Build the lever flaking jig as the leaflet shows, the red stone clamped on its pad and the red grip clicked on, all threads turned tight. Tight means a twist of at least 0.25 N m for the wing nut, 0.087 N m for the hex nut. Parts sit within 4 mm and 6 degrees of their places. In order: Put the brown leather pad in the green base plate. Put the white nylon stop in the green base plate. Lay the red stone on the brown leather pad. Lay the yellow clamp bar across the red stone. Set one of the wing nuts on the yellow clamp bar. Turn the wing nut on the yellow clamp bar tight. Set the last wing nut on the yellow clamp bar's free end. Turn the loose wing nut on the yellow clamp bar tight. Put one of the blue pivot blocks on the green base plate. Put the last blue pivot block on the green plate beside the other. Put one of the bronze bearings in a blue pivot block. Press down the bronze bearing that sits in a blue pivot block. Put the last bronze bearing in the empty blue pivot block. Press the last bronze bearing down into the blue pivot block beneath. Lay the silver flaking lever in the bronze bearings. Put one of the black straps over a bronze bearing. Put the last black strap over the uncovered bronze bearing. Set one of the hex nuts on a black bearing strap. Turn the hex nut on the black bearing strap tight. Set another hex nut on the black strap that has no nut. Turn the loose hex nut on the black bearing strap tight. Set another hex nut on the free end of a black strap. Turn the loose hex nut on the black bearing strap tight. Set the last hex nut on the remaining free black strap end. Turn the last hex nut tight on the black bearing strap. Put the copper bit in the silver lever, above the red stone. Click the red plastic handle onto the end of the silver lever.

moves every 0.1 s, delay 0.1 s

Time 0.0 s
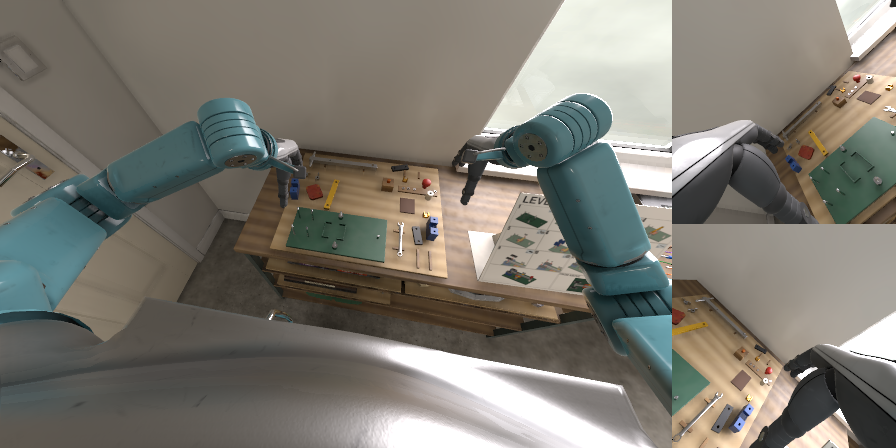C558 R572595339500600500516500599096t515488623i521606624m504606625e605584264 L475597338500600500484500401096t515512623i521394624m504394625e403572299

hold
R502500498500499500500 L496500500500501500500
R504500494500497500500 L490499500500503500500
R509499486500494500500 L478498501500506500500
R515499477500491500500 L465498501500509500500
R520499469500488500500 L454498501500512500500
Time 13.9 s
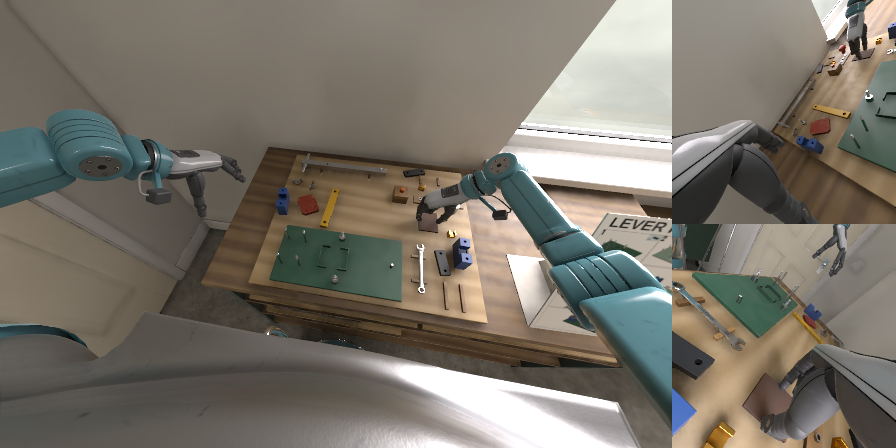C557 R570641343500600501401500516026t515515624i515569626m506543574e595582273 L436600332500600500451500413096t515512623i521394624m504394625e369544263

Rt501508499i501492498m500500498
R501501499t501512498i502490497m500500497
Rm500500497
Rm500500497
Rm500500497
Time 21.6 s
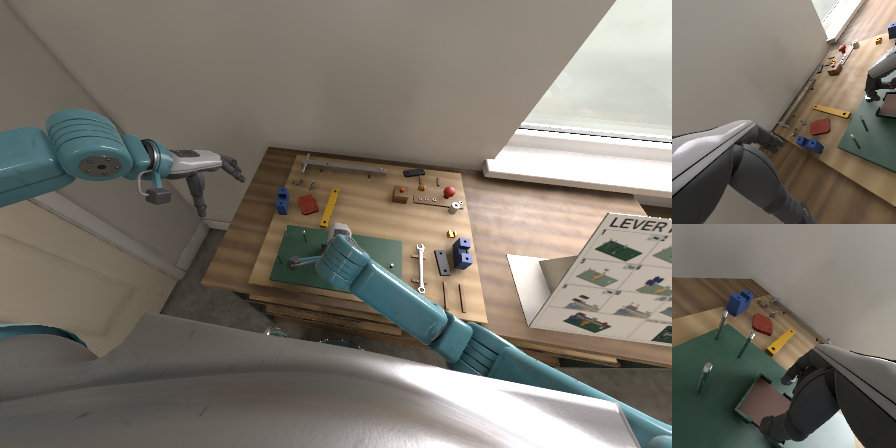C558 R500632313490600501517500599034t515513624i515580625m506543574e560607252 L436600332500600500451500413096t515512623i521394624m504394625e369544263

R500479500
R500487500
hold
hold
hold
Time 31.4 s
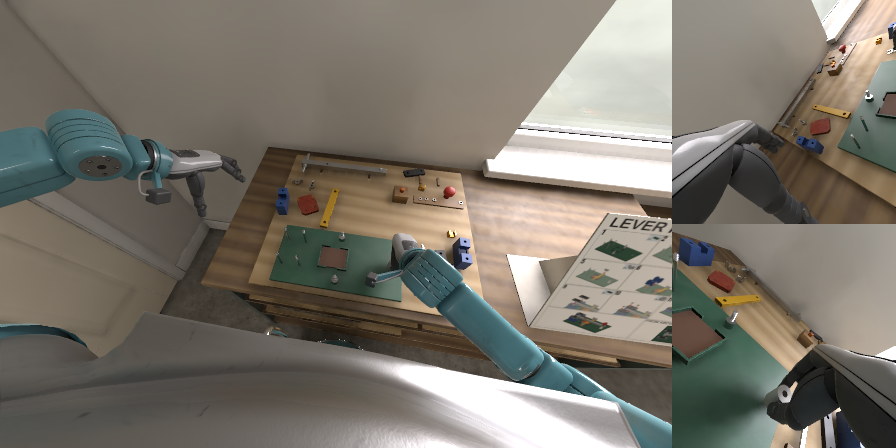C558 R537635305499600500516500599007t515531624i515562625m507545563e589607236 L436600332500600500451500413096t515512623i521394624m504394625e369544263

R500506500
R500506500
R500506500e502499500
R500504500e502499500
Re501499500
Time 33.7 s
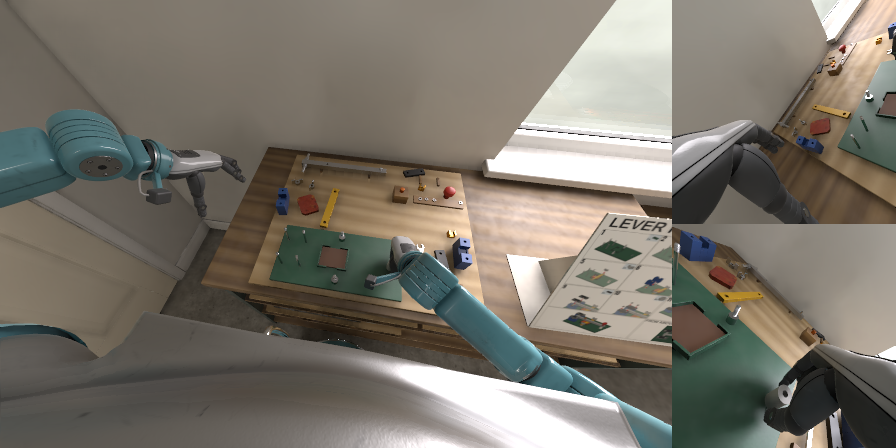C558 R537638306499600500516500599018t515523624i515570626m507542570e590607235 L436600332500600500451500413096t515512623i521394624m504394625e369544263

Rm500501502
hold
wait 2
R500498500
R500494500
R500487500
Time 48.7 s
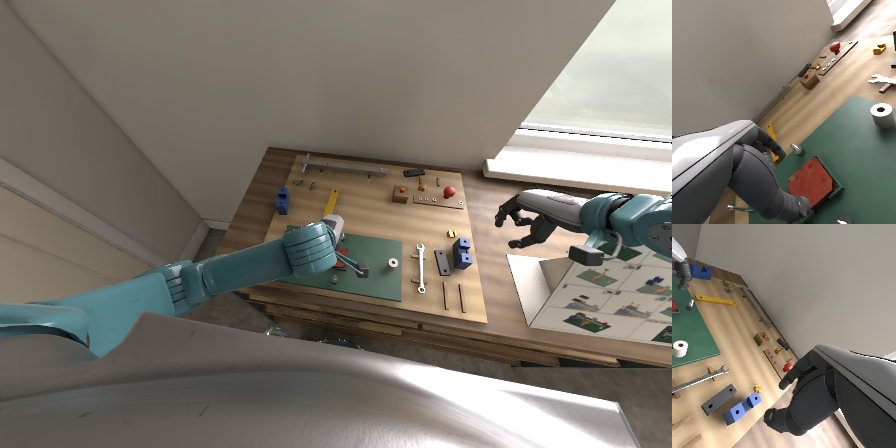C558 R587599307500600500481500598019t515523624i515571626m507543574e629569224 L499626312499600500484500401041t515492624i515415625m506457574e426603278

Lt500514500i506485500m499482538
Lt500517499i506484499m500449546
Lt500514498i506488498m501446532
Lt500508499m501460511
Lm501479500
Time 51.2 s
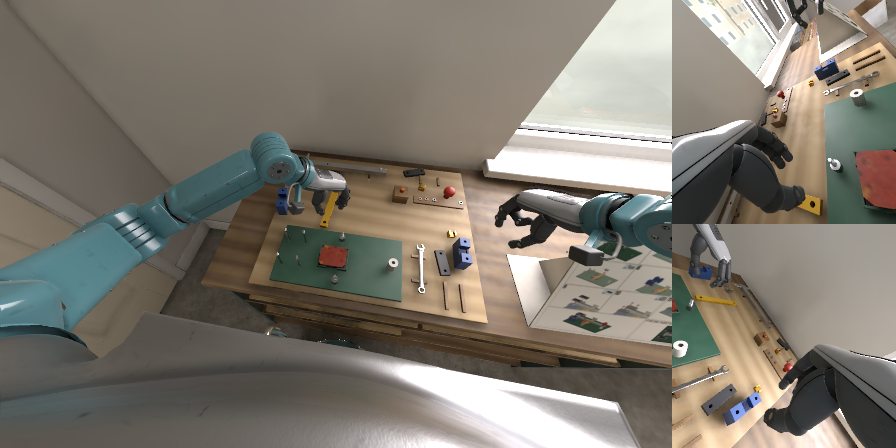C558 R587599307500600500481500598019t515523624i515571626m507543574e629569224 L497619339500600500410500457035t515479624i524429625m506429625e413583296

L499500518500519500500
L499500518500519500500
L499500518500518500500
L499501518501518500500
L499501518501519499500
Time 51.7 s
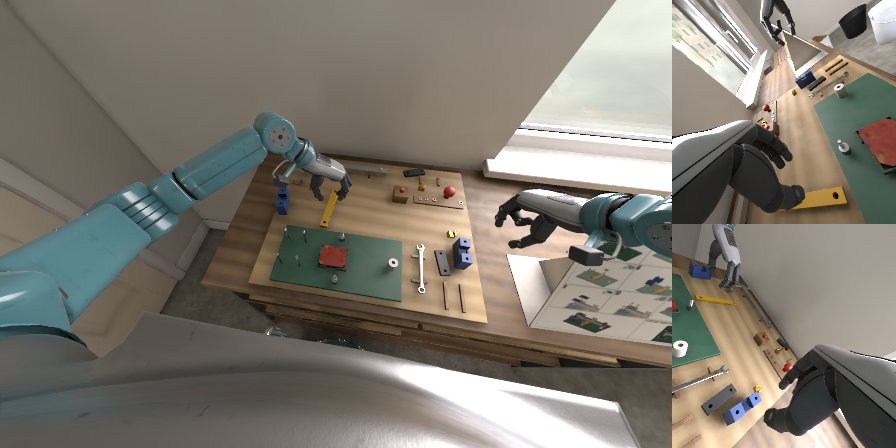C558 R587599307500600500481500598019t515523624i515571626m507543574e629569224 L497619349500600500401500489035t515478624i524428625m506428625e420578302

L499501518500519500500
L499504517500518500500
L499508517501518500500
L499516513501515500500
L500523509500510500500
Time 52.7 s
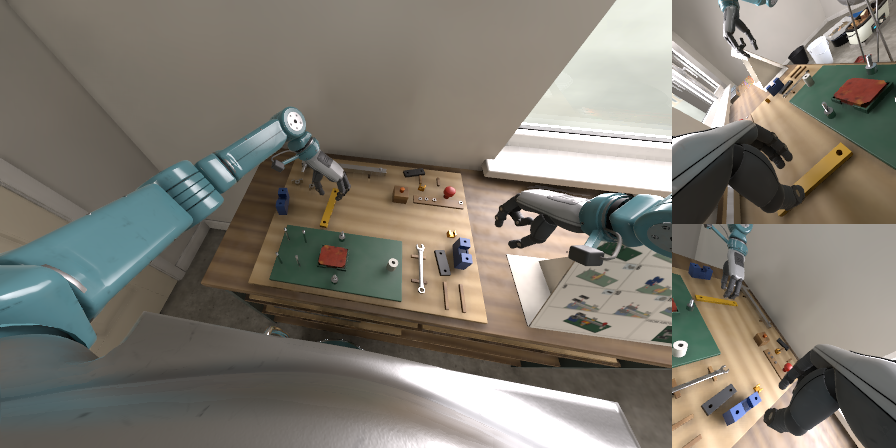C558 R587599307500600500481500598019t515523624i515571626m507543574e629569224 L496631359500600500403500525035t515478624i524428625m506428625e438574309

hold
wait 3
L500506498
L500513496
L500520495
L499523495
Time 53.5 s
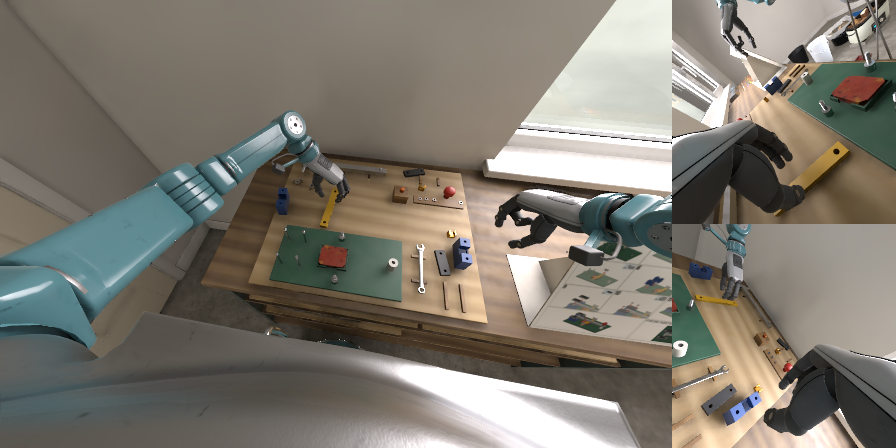C558 R587599307500600500481500598019t515523624i515571626m507543574e629569224 L496635358500600500403500525035t515478624i524428625m506428625e438576307

L499521496
L500516498
L500509500501500500500
L500503500
hold
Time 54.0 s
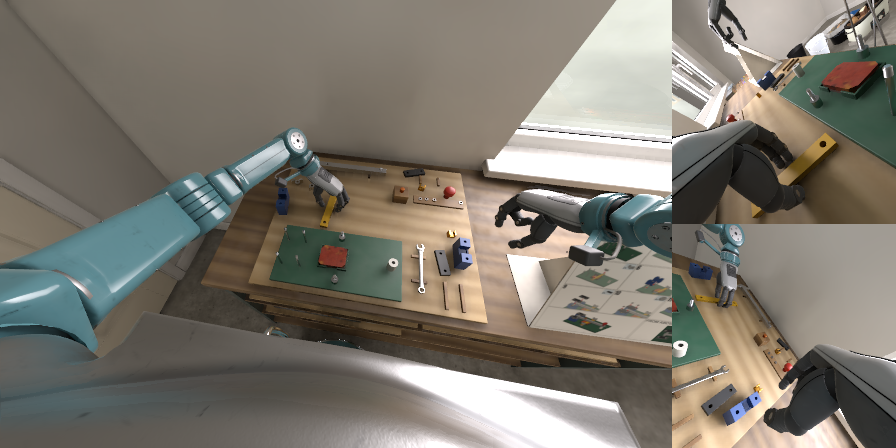C557 R587599307500600500481500598019t515523624i515571626m507543574e629569224 L496642356500600500403500525035t516479624i524428625m506428625e440578306

Lt499498500i500502500m500503500
Lt499496500i500505500m500505500
hold
Lt499495500i500505500m500505500
Lt500495500i500505500m500505500
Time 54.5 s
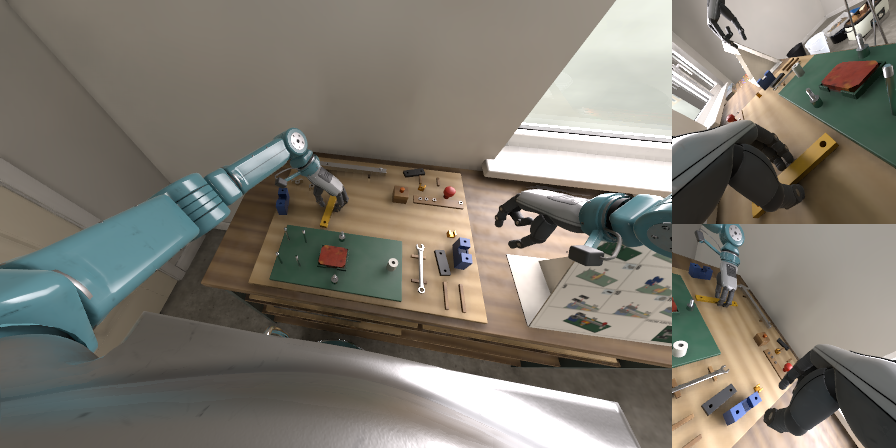C557 R587599307500600500481500598019t515523624i515571626m507543574e629569224 L496642356500600501403500525029t516477624i524433625m506434625e440579306

Lt500495500i500505500m500505500
Lt500494500i500506500m500502500
Lt499493500i500506500m500499500
Lt499492500i500504500
Lt499491499i500500499
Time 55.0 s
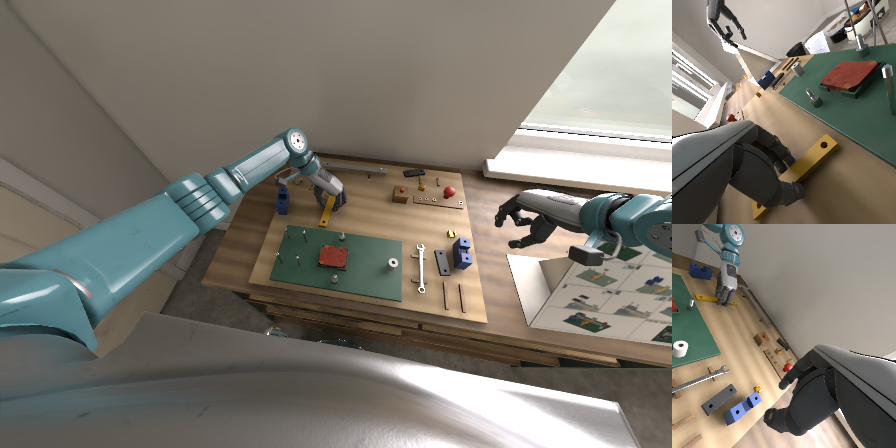C557 R587599307500600500481500598019t515523624i515571626m507543574e629569224 L496642357500600501403500525023t516476626i524439626m506436625e440578306

Lt499489499
Lt499488499
Lt500493498m500501499
Lt500486496i499505499m500504498
Lt501480493i498509497m500508497
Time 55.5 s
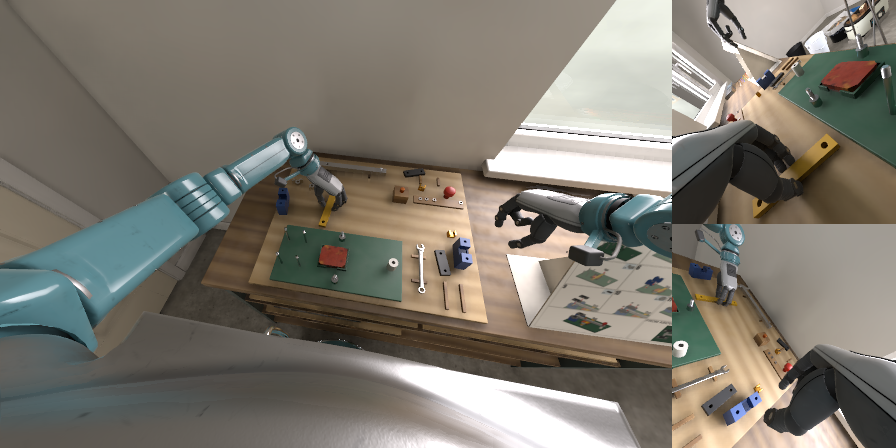C557 R587599307500600500481500598019t515523624i515571626m507543574e629569224 L496642357499600501403499525020t516472626i524438625m506436625e440578306

Lt502475492i498512497m500509497
Lt502476492
hold
hold
L501499499i498510496
L501494499
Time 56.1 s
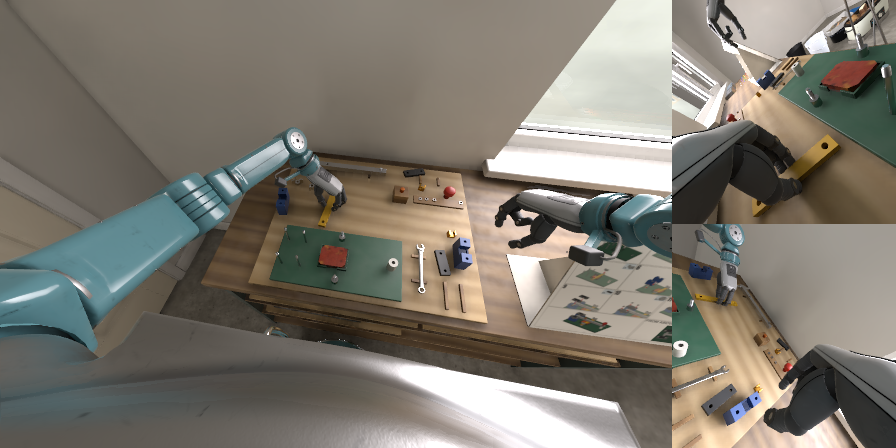C558 R587599307500600500481500598019t515523624i515571626m507543574e629569224 L496642356500600501403500525017t515470625i524439625m507438624e440578306

L501486500e493494503
L501479501e491492504
L500479501
L500486500
L500492500
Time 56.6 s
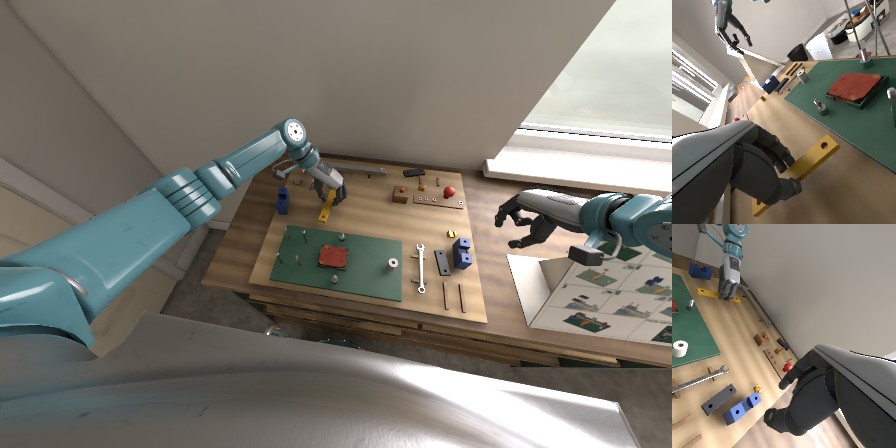C558 R587599307500600500481500598019t515523624i515571626m507543574e629569224 L496634356500600501403500525017t515470625i524439625m507438625e436576307

hold
hold
hold
B500496500
B499487500
B498479500
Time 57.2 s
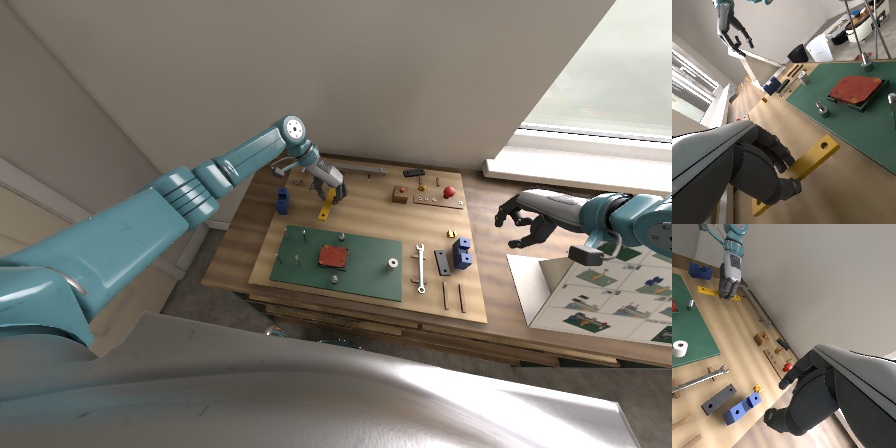C558 R587599307500600500481500598019t515523624i515571626m507543574e630569223 L496634356500600500403500525017t515470625i524439625m507438625e436576307

B498480500
hold
Lt503478492i498511496m499509496
hold
hold
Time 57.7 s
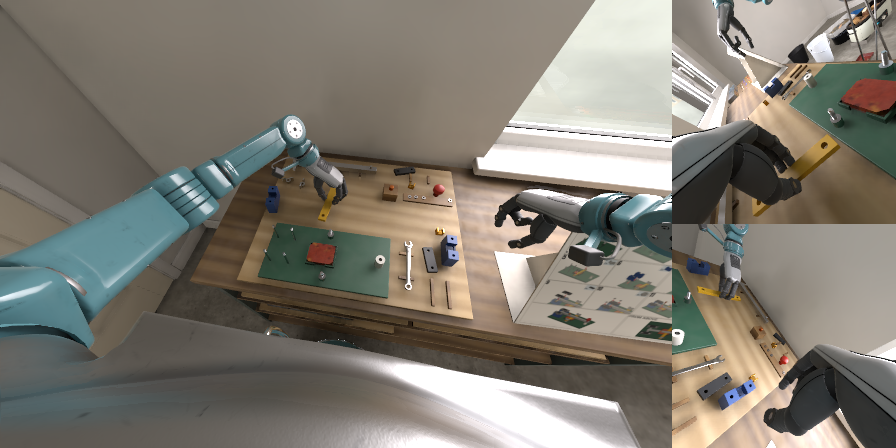C558 R587599307500600500481500598019t515523624i515571626m507543574e630569223 L496634356500600500403500525017t515470625i523439625m507438625e436576307

hold
hold
hold
L500493500
L501485498
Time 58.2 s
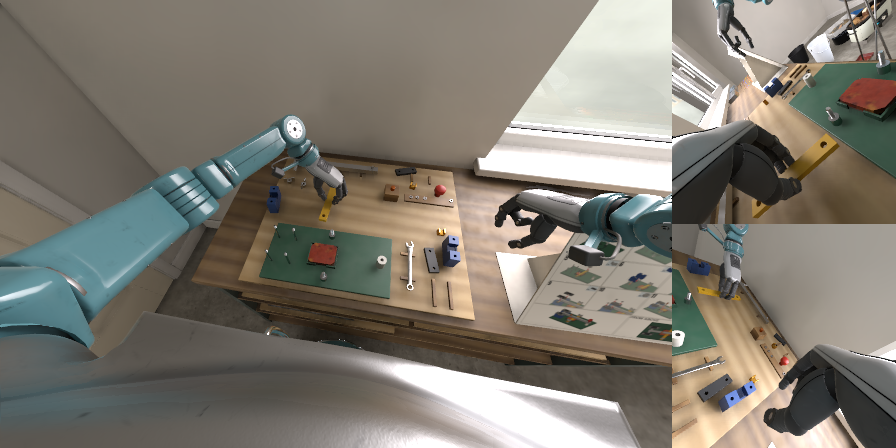C558 R587599307500600500481500598019t515523624i515571626m507543574e630569224 L496634356500600500403500525017t516470625i523438625m506438625e436576307

L500477487500499500500
L499475473500498500500
L499483458500497500500
L500493448500497500500
L500498442499497500500
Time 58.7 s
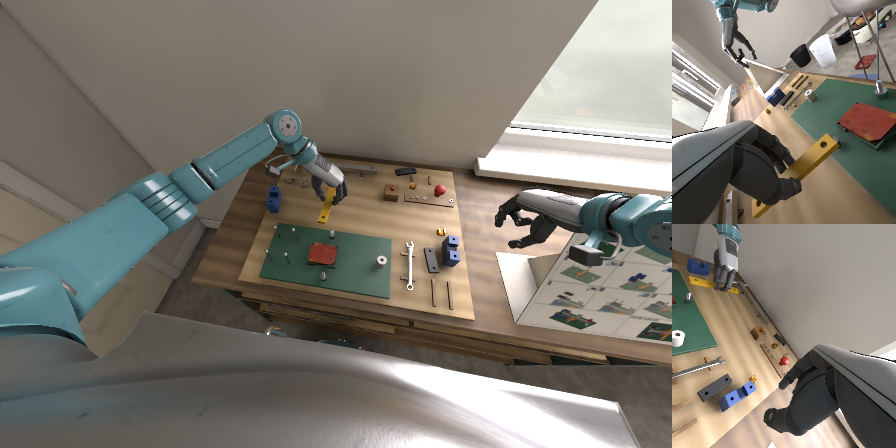C558 R587599307500600500481500598019t515523624i515571626m507543574e629569224 L496624343500600501402500522017t516470625i523438625m506438625e420579302

L500499442499497500500
L501500446499497500500
L501502452499498500500
L500505467
L500508482500499500500
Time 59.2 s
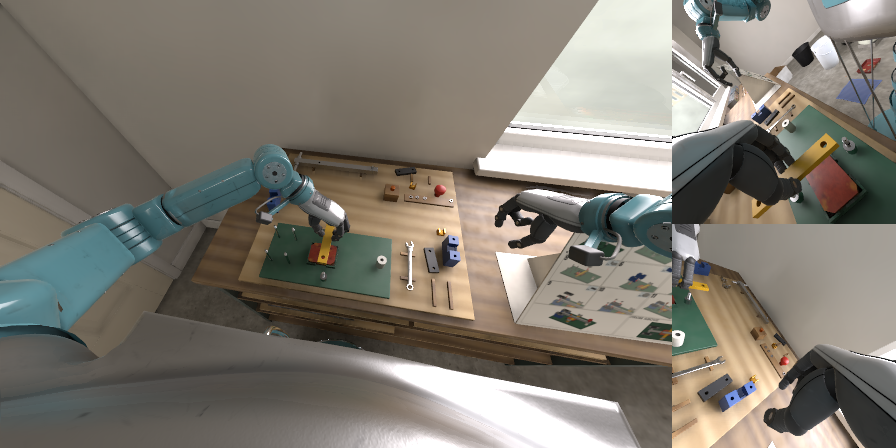C558 R587599307500600500481500598019t515523624i515571626m507543574e629569224 L496625316499600501401499517017t516470625i523438625m506438625e409585292

L500506494
hold
L500499500
Lt502479493i499512496
hold
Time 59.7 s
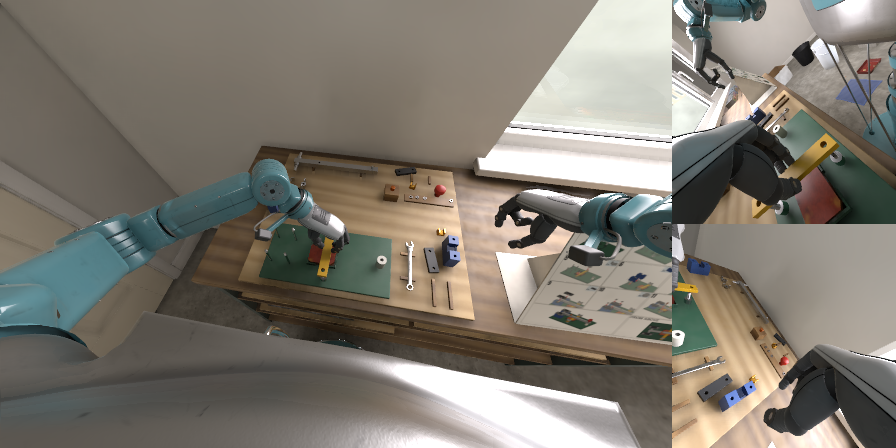C558 R587599307500600500481500598019t515523624i515571626m507543574e629569224 L496627313499600501401499516017t516470625i523438625m506438625e408585291

hold
hold
L500501500499500499500
L500503500
L499505500
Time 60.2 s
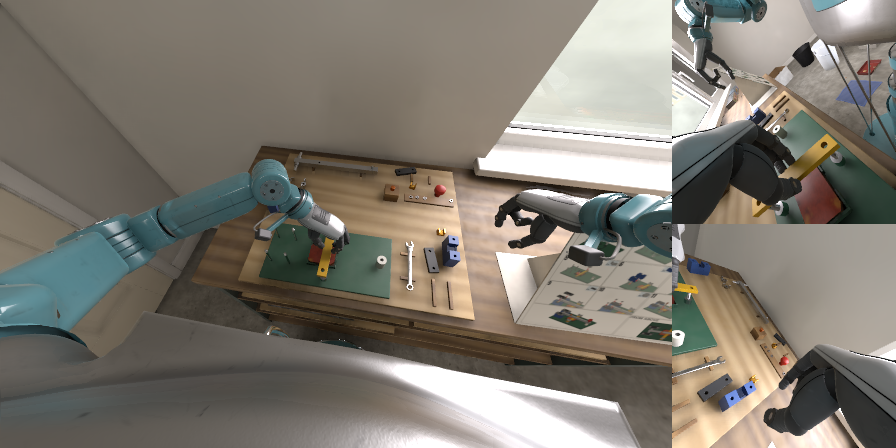C558 R587599307500600500481500598019t515523624i515571626m507543574e629569224 L496628313500600500401500516016t516470625i524439625m506438625e408586290

L499506500500500499500
L500506500
L500505500
L500505499
L500505499
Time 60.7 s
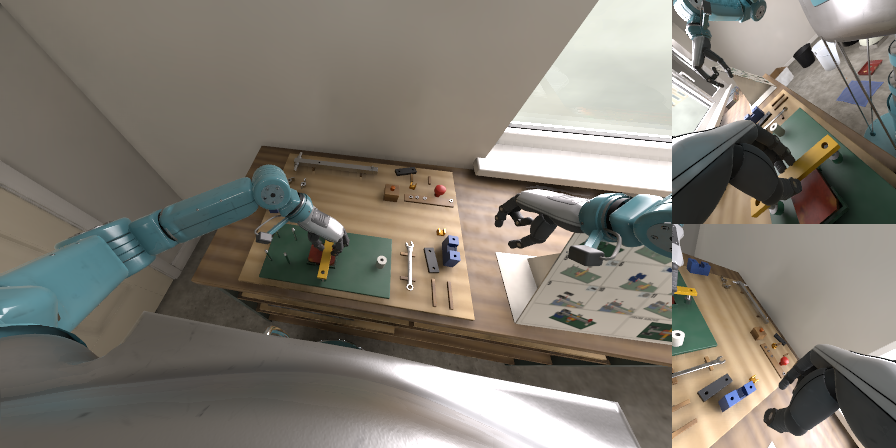C558 R587599307500600500481500598019t515523624i515571626m507543574e629569224 L496631313501600500401501516016t516470625i524439625m506438625e408587289

L500505500
L500505500
L500505500
L501505500
L501505500
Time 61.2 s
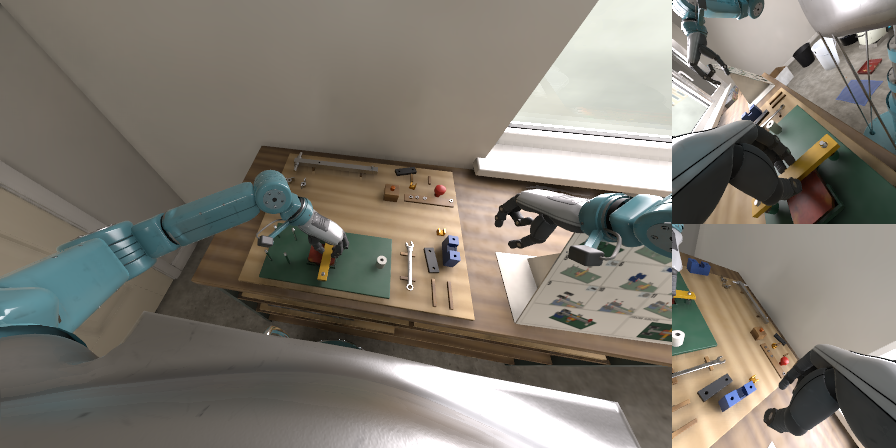C558 R587599307500600500481500598019t515523624i515571626m507543574e629569224 L496634313501600500401501516016t516470625i524439625m506438624e408588288

L500505500
L500505500
hold
L500499500
hold
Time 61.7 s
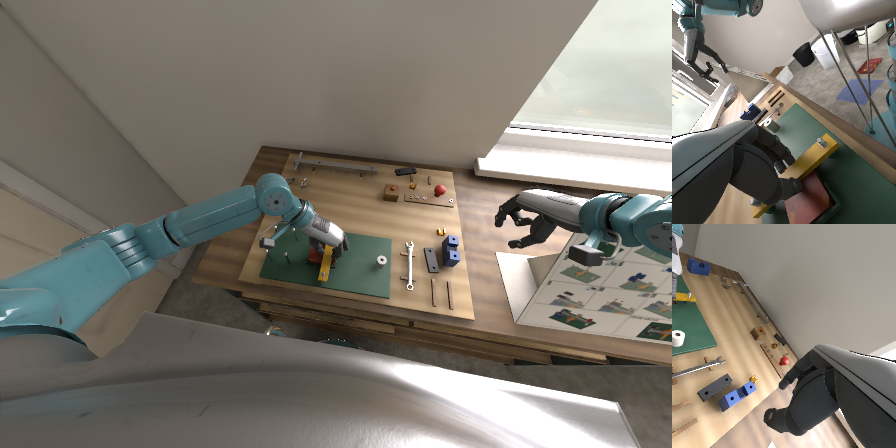C558 R587599307500600500481500598019t515523624i515571626m507543574e629569224 L496636313501600500401501516017t516470625i524439625m506438624e409588288

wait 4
L500500500t502483495i498510496m499507496
Lt501494499i499504499m500503499
Lt500501500i500499500m500499500
Lt500501500i500499500
Lt500501500i500498500m500498500
Lt500502500i500498500m500498500
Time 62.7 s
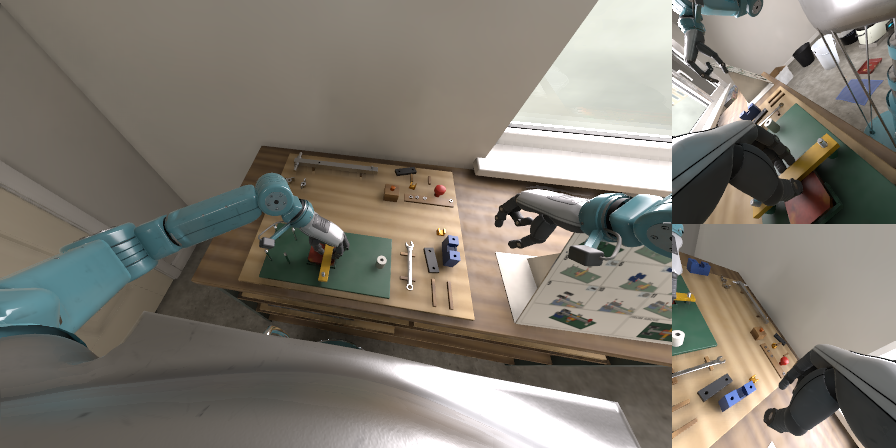C558 R587599307500600500481500598019t515523624i515571626m507543574e629569224 L496636313501600500401501516021t516472625i524436625m506436625e409588288

Lt500505499i500495500m500495500
Lt500506499i500495500m500495500
Lt499504499
Lt499501500
Lt500499500m500500501
hold
Lt500499500
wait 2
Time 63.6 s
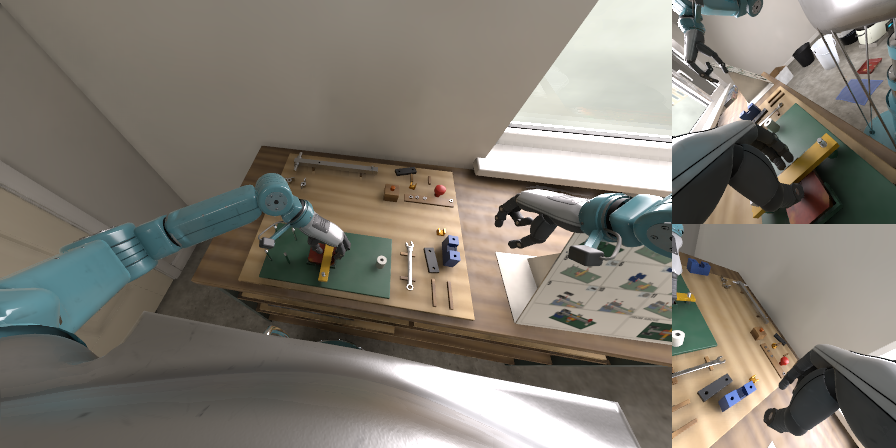C558 R587599307500600500481500598019t515523624i515571626m507543574e629569224 L496636313501600500401501516030t515476624i524431625m506431626e409588288

L500496500
L500490500
L500482500
L500476500
L500478500
L500484500
